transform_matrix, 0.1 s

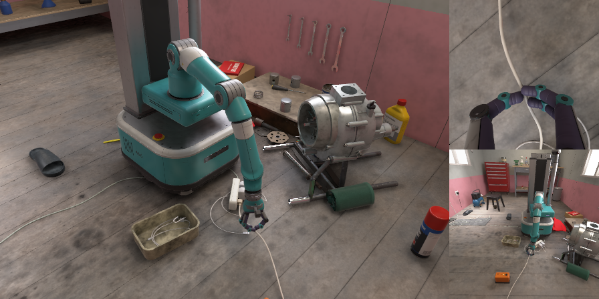R 550 -117 59, 28 -19 -94, -59 -81 -1, 0, tips 0 -8 109, 10 3 110, -10 10 109. Camera 1058 -796 1021, -57 58 -59, 71 70 1
matrix: 0.761 -0.585 0.280 0.550 -0.553 -0.811 -0.192 -0.117 0.339 -0.009 -0.941 0.059; gripper: 0.000; thumb: 0.000 -0.008 0.109; index: 0.010 0.003 0.110; middle: -0.010 0.010 0.109

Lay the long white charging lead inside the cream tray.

matrix: 0.798 -0.509 0.322 0.561 -0.481 -0.860 -0.169 -0.094 0.363 -0.020 -0.932 0.061; thumb: 0.000 -0.004 0.106; index: 0.010 -0.002 0.107; middle: -0.010 0.008 0.108
